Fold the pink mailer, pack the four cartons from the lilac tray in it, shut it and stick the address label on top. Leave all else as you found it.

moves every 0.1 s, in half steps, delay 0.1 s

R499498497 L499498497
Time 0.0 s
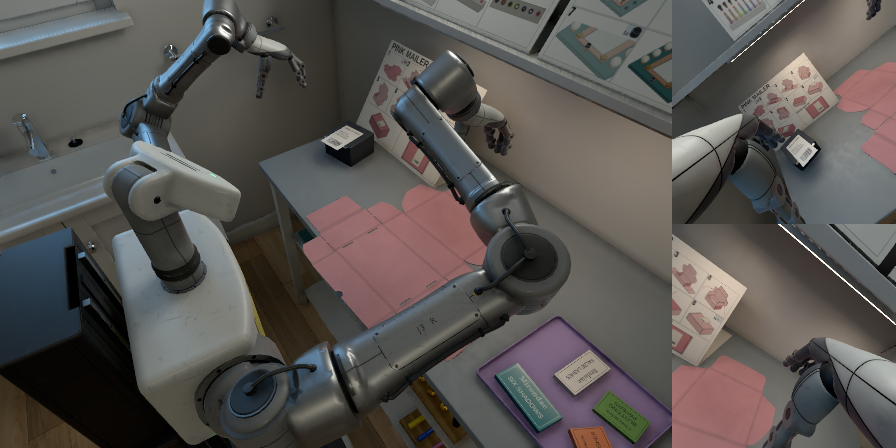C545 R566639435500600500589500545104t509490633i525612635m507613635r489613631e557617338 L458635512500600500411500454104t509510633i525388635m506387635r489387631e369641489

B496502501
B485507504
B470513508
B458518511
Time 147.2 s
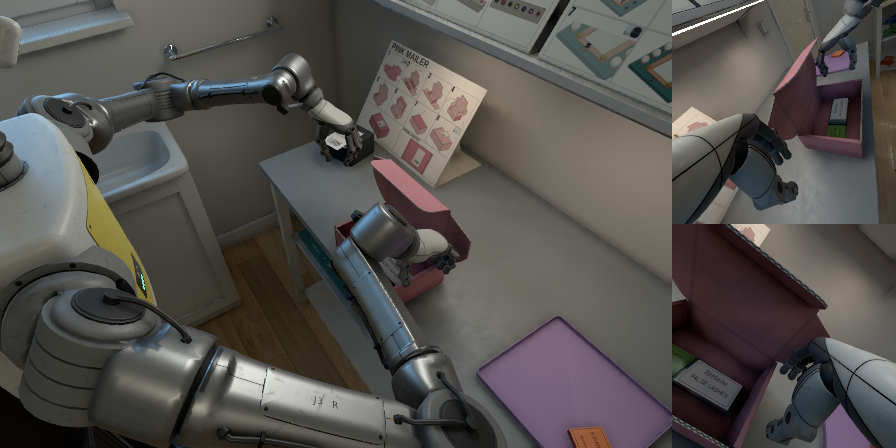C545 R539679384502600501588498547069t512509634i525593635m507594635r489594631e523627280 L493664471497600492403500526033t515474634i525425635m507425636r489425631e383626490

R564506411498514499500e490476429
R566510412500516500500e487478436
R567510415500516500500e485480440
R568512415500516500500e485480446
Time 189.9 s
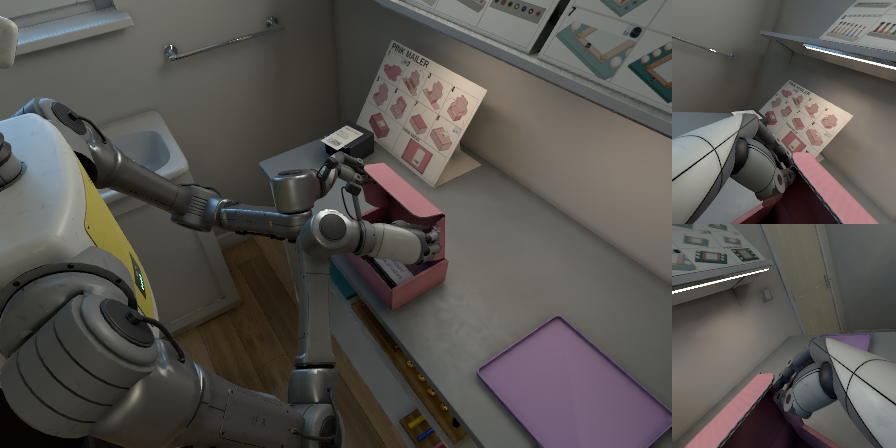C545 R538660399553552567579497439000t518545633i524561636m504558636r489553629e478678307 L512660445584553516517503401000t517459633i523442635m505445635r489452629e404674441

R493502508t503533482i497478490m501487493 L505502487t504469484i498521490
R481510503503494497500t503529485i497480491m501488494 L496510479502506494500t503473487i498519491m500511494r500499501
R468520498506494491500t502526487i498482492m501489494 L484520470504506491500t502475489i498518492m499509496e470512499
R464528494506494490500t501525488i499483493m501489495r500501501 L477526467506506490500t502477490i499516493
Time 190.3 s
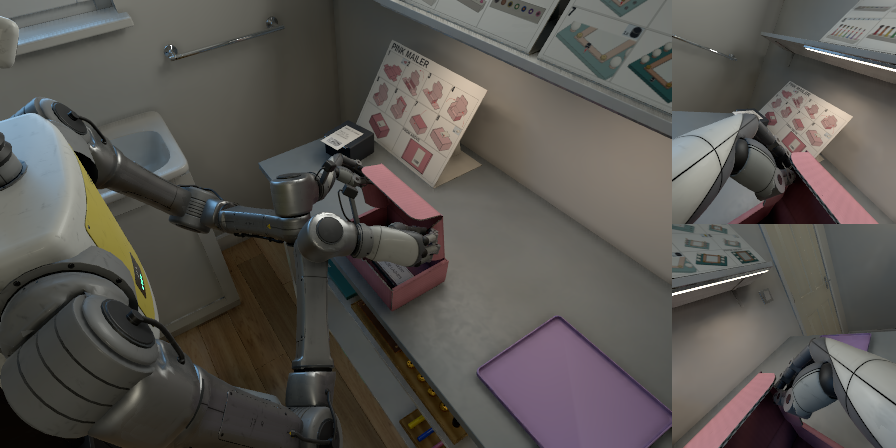C545 R536661398555550567579495439000t518544634i522561635m506559636r489553629e475680305 L510661443585549517517504402000t517459633i522442635m506444635r489451629e401676441

R466532493508494490500t501523489i500483494m500489495 L478530470506506490500t502479491m500508496
R468534494508494490500t500522490i499484494 L478534474504506489500t502480492i502516494
R468538494506494490500t500521491r500499500e480508459 L480536475504506489500t501482492i498517493
R472540495506494490500t502521491m499490495e484506459 L482538475506506490500t501482493i497516494
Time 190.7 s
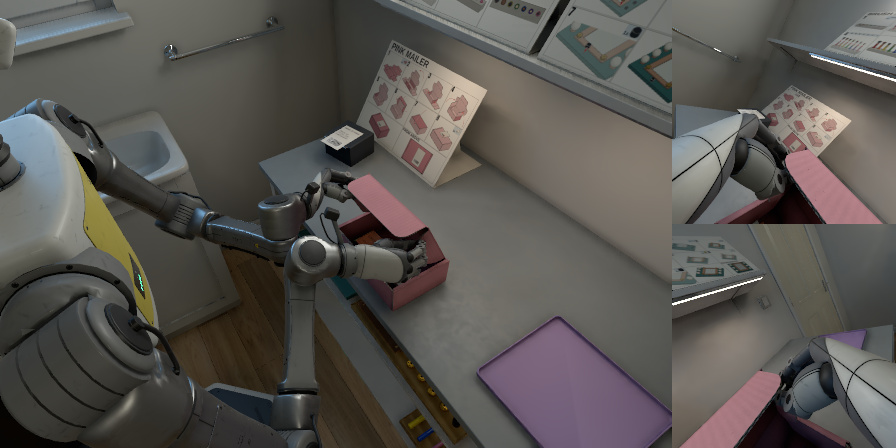C545 R530667394559541570578492438000t518544634i526563636m507559637r489553630e469682296 L504667440589541519517507402000t517459633i526440636m507444636r489451630e392679439

R475542497506494491500t502521491i497484494e484504464 L485540479508506490500t501482493m499508496
R478546496506494491500t502521491e486504466 L486542481506506491500t501482493
R480544496504494491500t502521491 L487542484506506491500t501482492
R483546495504494491500t502521491 L486544486506506491500t501482492
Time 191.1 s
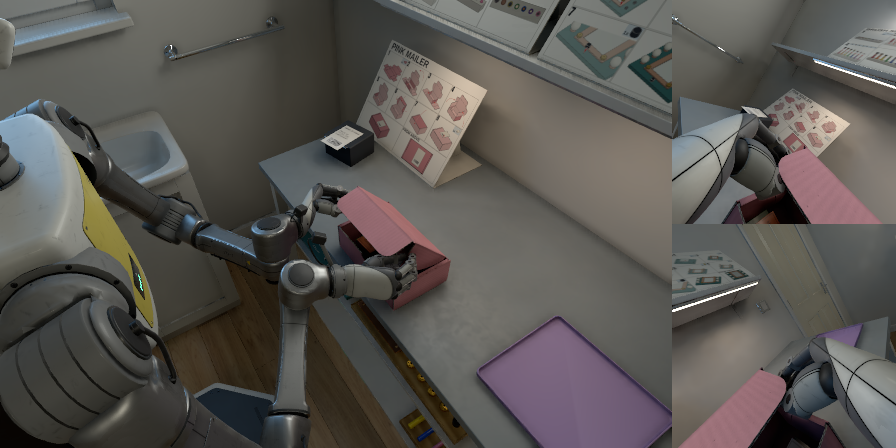C545 R526675392562533572578488438000t517544634i526562636m507558636r489552630e466684289 L500674437592533520518511402001t517459633i525440636m507445636r489451630e384681438

R484542496506494491500t502521491 L488538487506506491500t501482493m499506497e476500506
R489528500502496494500t502521491m499492496 L494526489504504495500t501481493e488498508
R494512504t502521491 Lt501482493i497516494
R496504505t502521491 L502502494t501482492
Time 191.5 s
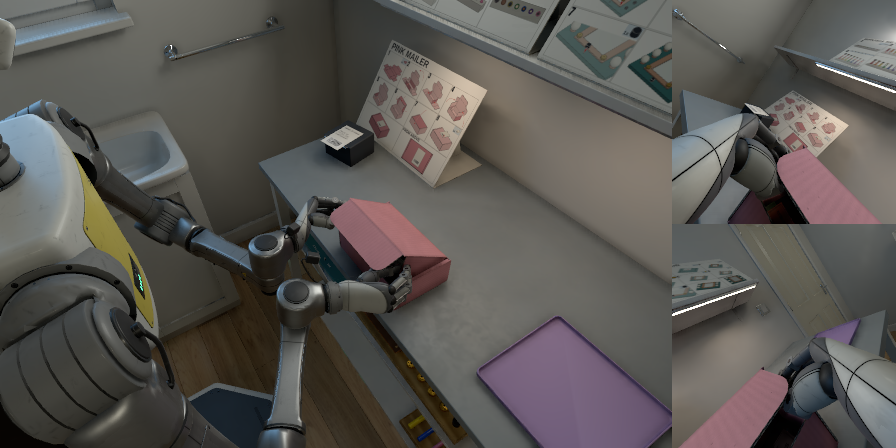C545 R525680391563527573578486438000t517544634i526562636m506558636r489552630e464684286 L498679436594527521518514403000t517459633i526440636m506445635r489451630e381681439

Rt502521491 L502500494499504502500t501482492
Rt502521491 Lt501482492
R496500505t502521491 Lt501482492i496516493
R500492504497496503500t502521491 L506490496499504504500t501482493m500505498
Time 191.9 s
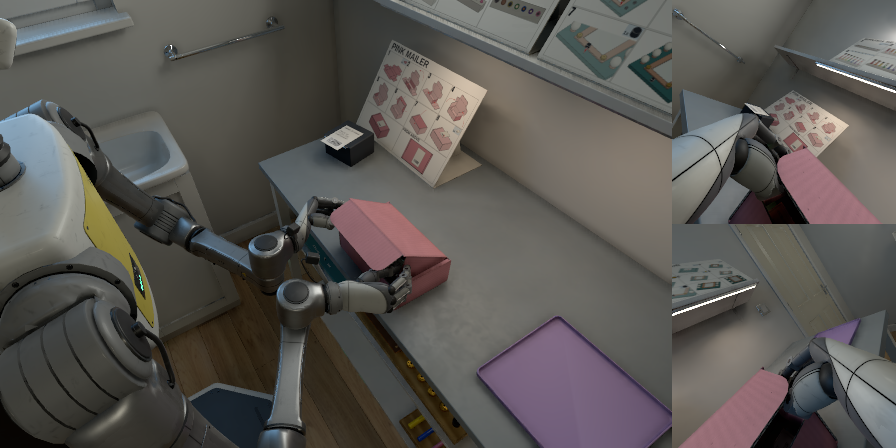C545 R525680391562528573578486439000t518544634i526562636m506558636r489552630e464684286 L498679436594528521517513402000t517459633i526440636m506445635r489451630e381681439

R505482504496494505500t502521491m500493497 L506480500497504507500t501482493
R507476503495496507500t502521491 L507476503496504509500t501482493m500504498
R507478503495496507500t501516494i498488496m500495498 L507476503497504507500t501486495i498512496m500503499
R503484503t500506498i499496499m500498499 L504484501499504504500t500495499i500504499m500501500
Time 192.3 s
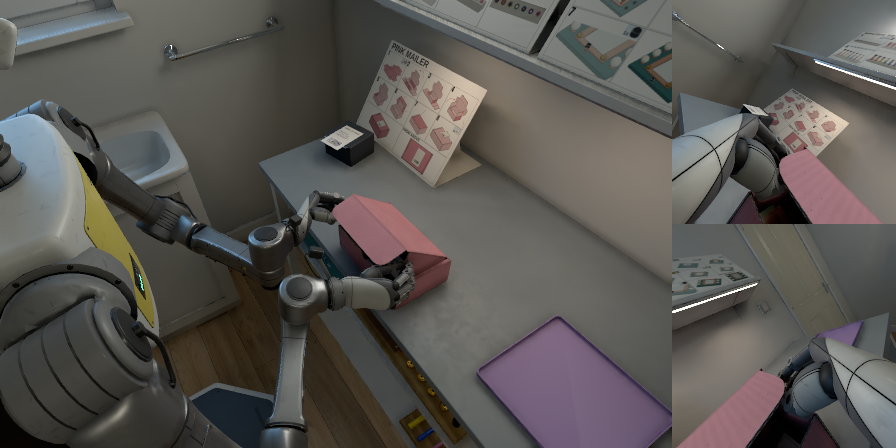C545 R526676391560532573579488440000t517544634i526562636m506558636r489552630e465683287 L499676437593533519516512402000t517460633i525441636m506446635r489451630e382680440

Rt500499500i500501500m500501500 Lt500501500i500499500m500499500
Ri500501500r500501500 Lr500499500
Rt500499500i500501500m500501500r500502500 L501498496i499499500m500499500r500498500
Rt500499500i500501500m500501500 Lt500501500m500499500
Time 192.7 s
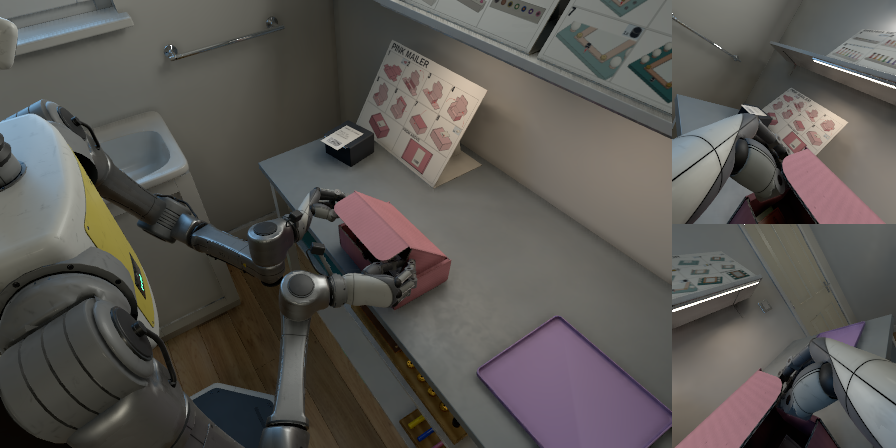C545 R526676391559533573580488441004t517542634i526564636m506559636r489553630e465683287 L500675437593533518515512402004t517461633i525438637m506444635r489450630e382680440

Rt500497500i500503500m500503500r500504500 Lt500503500i500498500m500497500r500496500
Rt499493500i499506499m500509499r500509501 Lt499507500i500492499m500490500r500491501
Rt498490500i499509499m500513499r500513501 Lt498510501i500487499m500488499r500485501
Ri499508499m500512499 Lt499507501i500490498m500485499r500488501
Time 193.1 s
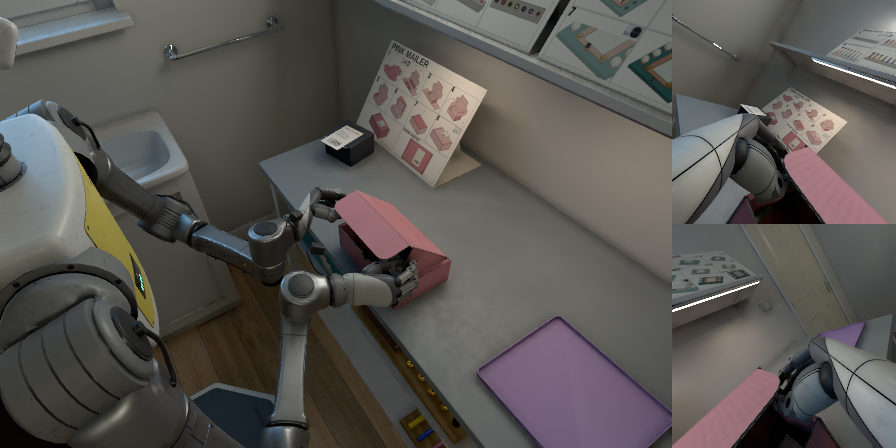C545 R526676391559533574580488441017t516536634i525570635m506568635r489562631e466683287 L500675437593533517514512402019t516467634i525430636m506435635r489441630e382680440

Rt499495500i500503500m500505500r500509501 Li500497499m500489499r500489501
R498498499i500498500m500499500 Lt500499500i500503500m500497501r500493501
Lm500502501
Ri500497500r500501500
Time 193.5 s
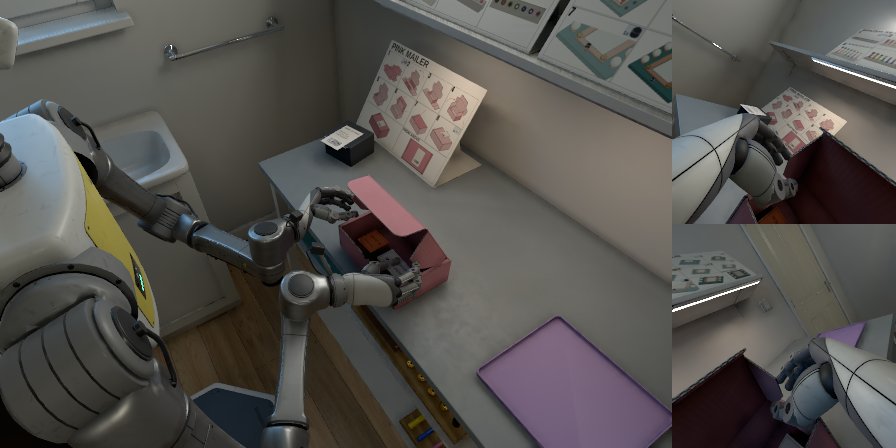C545 R526676391559533574580488441025t515531634i525573635m506572635r489571632e466683287 L500675437593533517514512402026t515470634i525428636m506427635r489430631e382680440

Ri500497500 Li500502500m500502500
Ri499496500
hold
Li500502499
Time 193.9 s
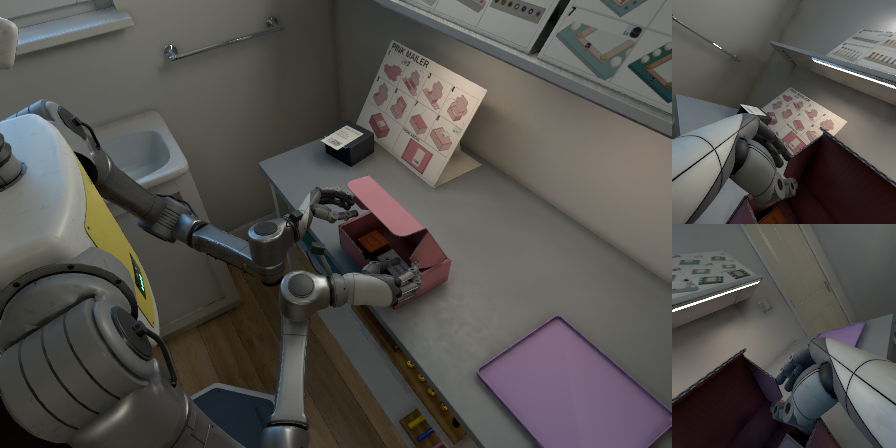C545 R526676391559533574580488441024t515531634i525571636m506571635r489571631e466683287 L500675437593533518514512402024t515469634i525429636m506429635r489429631e382680440

hold
hold
R472498474t499496500i500502499m501503500r500504500e488500476 L463496490t499504500i500497500m500496500r499496500
R454496443t499493500i500507499m501507500r500507500e474500446 L428494486t499507500i500493500m500493500r499492500
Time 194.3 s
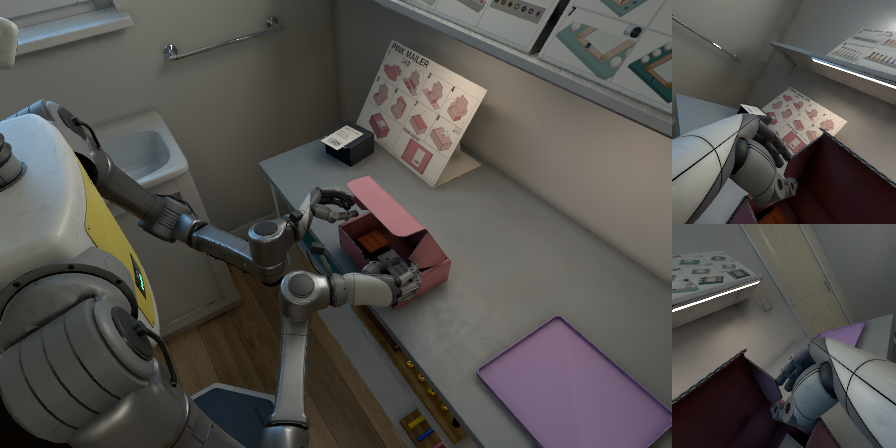C545 R525676389559533574580488441025t515530634i524571636m506572635r489572631e465683285 L498675437593533517514512402025t515470634i525429635m506429635r489429631e380680440

R478488416500500500500t498490500i500511499m500510500r500510500e485490420 L415490520t498510500i500489500m500490500r500489500e423490530
R519484404498498499500t498489500i500512500m500511500r500511500e508474406 L426484561501502503500t498511500i500488500m500489500r500489500e422472555
R548484414493490501500t498489500i500512501m500511501r500511500e532456399 L446476575503506510500t498511500i500489500m500489500r500489500e433458570
R551484432486482503500t498489500i500511501m500511501r500511500e548444403 L463468559505512519500t498511500i500489500m500489500r500489500e453452569
